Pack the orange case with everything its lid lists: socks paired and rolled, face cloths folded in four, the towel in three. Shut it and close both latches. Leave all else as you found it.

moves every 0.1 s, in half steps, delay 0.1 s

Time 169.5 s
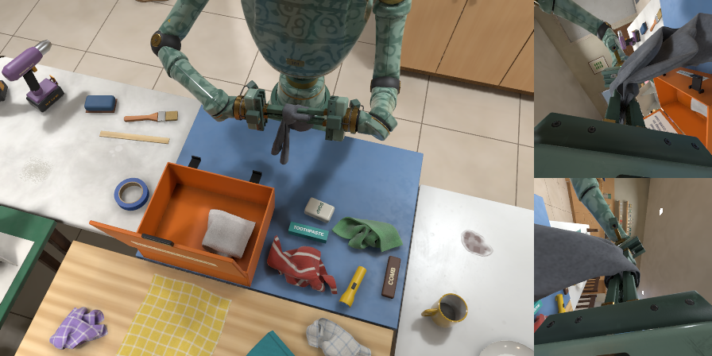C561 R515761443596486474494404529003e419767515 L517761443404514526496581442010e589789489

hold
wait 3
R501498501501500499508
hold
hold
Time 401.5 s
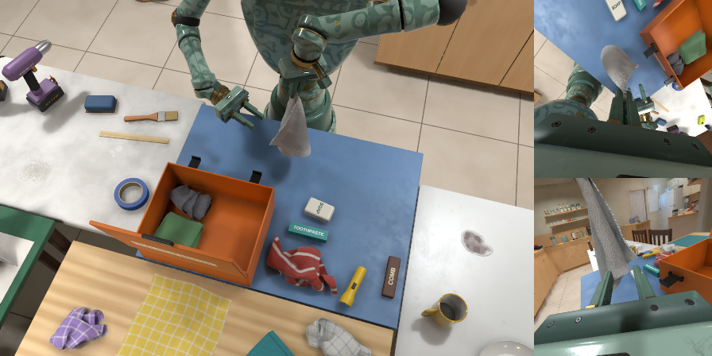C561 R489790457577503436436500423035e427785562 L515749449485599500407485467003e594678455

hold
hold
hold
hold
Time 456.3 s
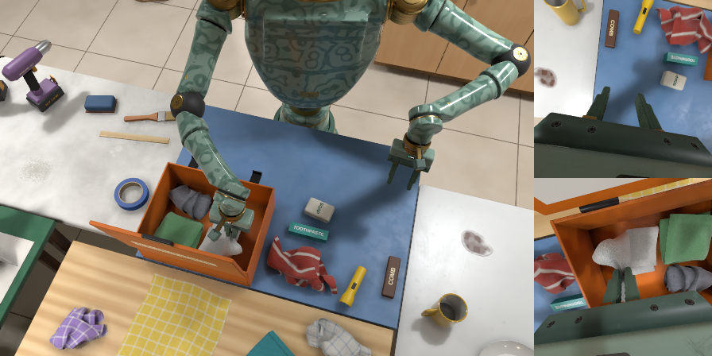C561 R471809374493599491404495528008e443753444 L589795405486593466407500536045e656735464

R516524496495500486500
R513522496495500486500
R506522500494500481500
R497522503494500479500
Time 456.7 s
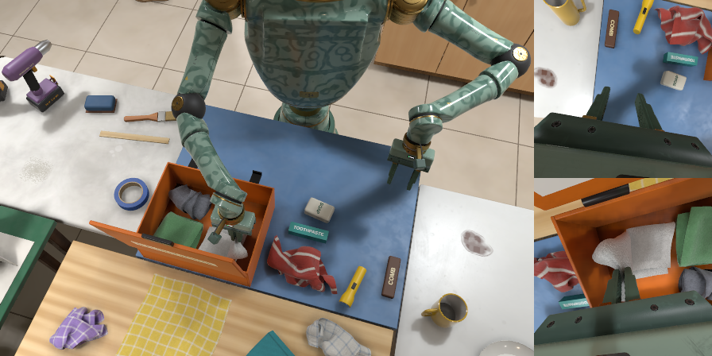C561 R474815373504599488404507528008e443756446 L589795405486593466407500536045e656735464

R491522503492500477500
R491522503494500479500
R496512501496500487500
R499502501
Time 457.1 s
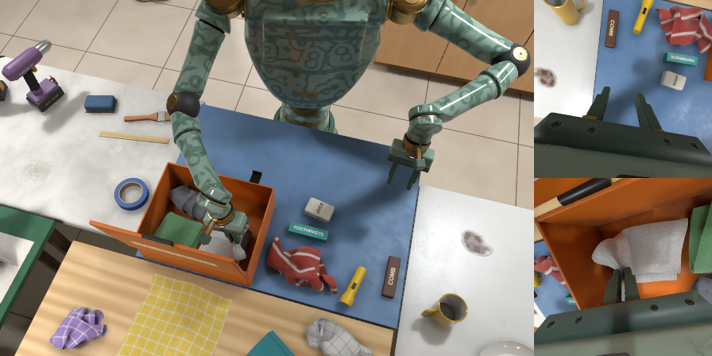C561 R472820374519597484406523527007e439760451 L589795405486593466407500536045e656735464

R501498501499500499500
hold
hold
hold
R491506503499500493500
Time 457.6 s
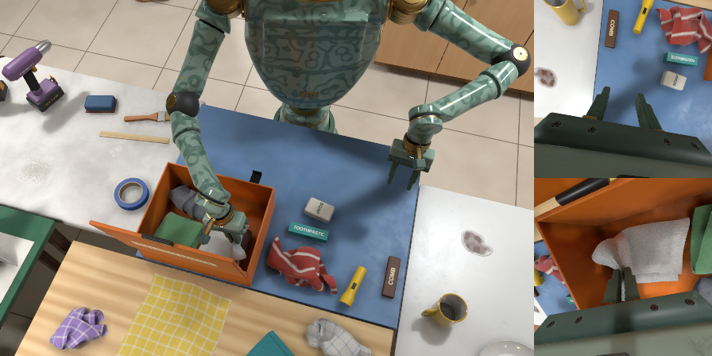C561 R472820374520596483407524527007e438761452 L589795405486593466407500536045e656735464

R484512504496500487500
R483514505498500486500
R483514505498500486500
R483514505495500486500
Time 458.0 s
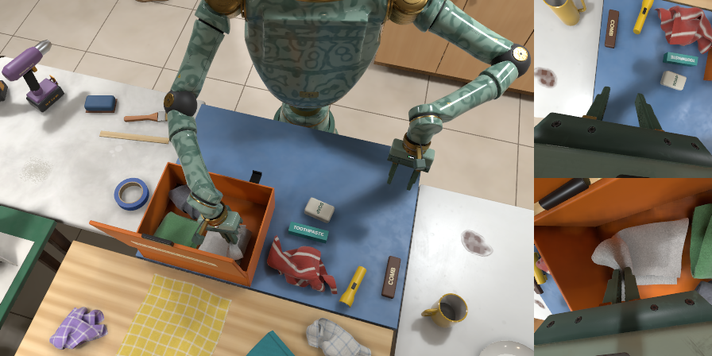C561 R470822375527595482409531526007e436762454 L589795405486593466407500536045e656735464

R483512505495500486500
R483512502496500490500
R486512502497500491500
R487512504496500490500
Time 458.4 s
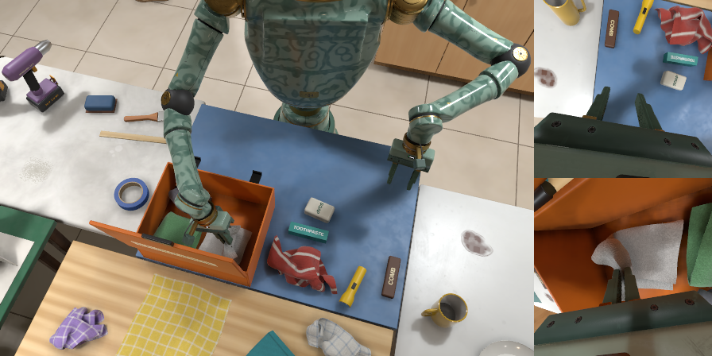C561 R466825375535591479412540525007e434764457 L589795405486593466407500536045e656735464

R487512504496500490500
R484512504497500491500
R486512502497500491500
R489514502497502491500
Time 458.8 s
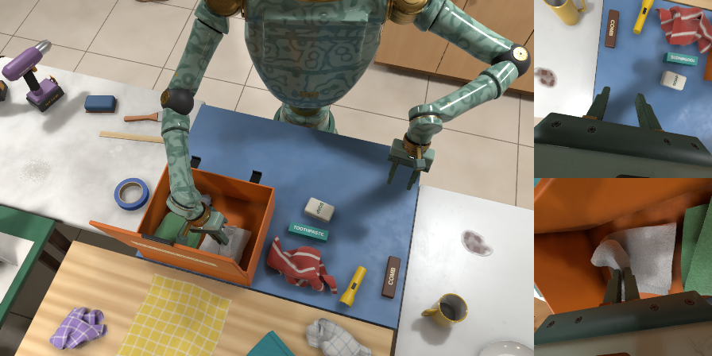C561 R463828376542588477415547524007e433766459 L589795405486593466407500536045e656735464

R490512504497502494500
R490512504497500494500
R491512503499500493500
R496506501499500496500
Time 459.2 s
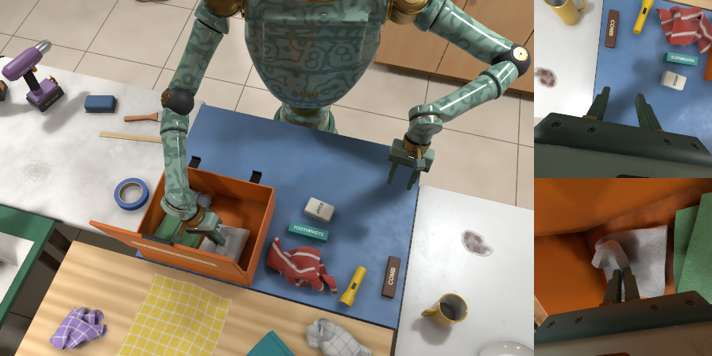C561 R460831376546585475418551524007e433767460 L589795405486593466407500536045e656735464

hold
hold
R499500501
R497498500501500501513
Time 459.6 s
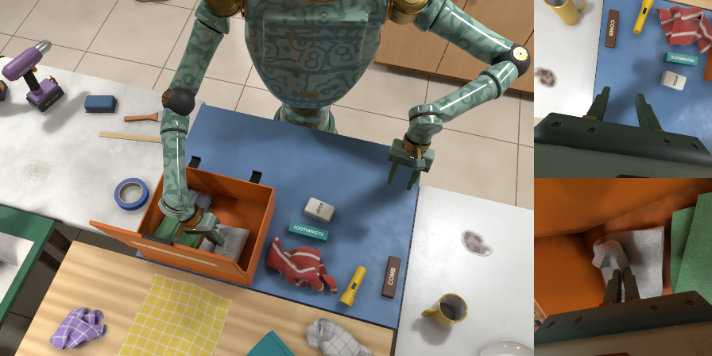C561 R460832376548584475419553524007e433767460 L589795405486593466407500536045e656735464

R494496503503500506500
R493494504503500509514
R487490504502500511500
R484488504504500513512
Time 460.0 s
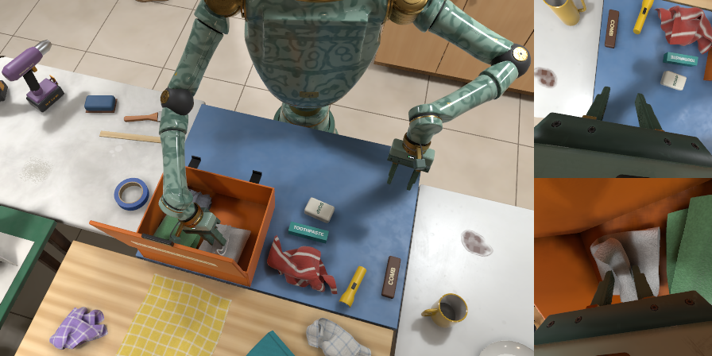C561 R458831377543587476416549525032e432767460 L589795405486593466407500536045e656735464

R484488506504500513500
R488484505505498514503
R491474505506498519500
R494468505506500521503
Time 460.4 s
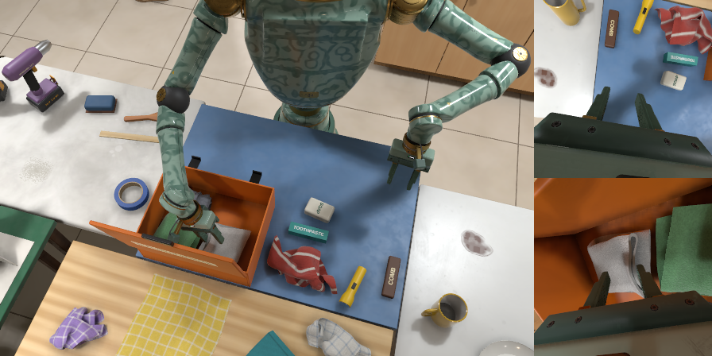C561 R455828378533592480411538526047e430765460 L589795405486593466407500536045e656735464

R496468507506500521500
R498466504505500520500
R504468502505500517500
R510472502505500514496
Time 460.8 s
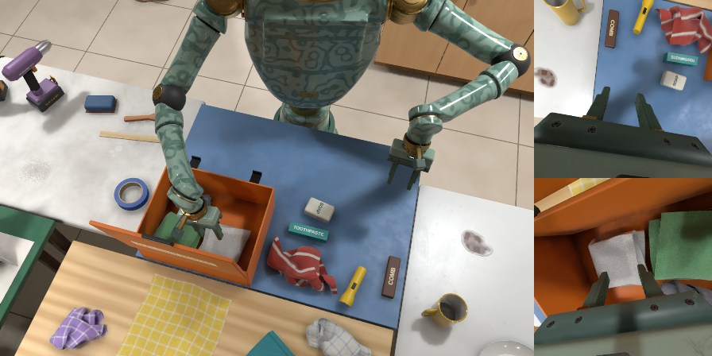C561 R455821379518597483406522527050e428761459 L589795405486593466407500536045e656735464

R513472502505500514500
R511470500505500514500
R510470502505500514500
R507478502504500510500
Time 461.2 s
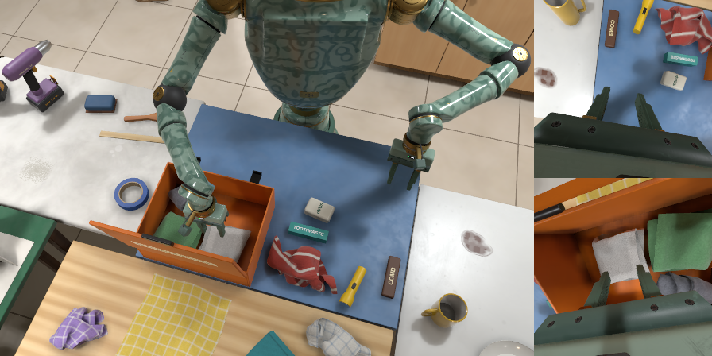C561 R457814379507599487405511528046e429758455 L589795405486593466407500536045e656735464

R504490502
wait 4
R501500501
hold
hold
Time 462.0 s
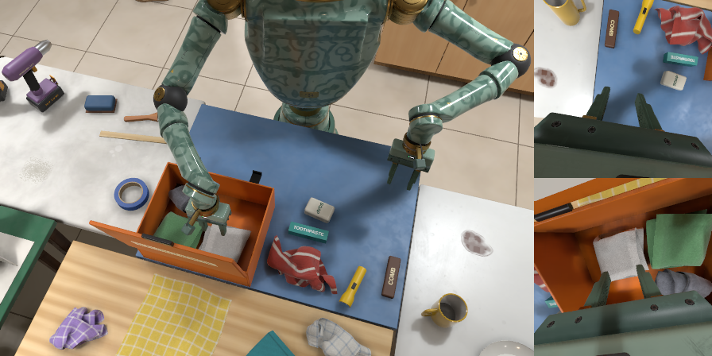C561 R458813379504599488404507528046e430756454 L589795405486593466407500536045e656735464

R515474510504500504506
R530450521508502506514
R535442522511504506500
R539446521513504505507
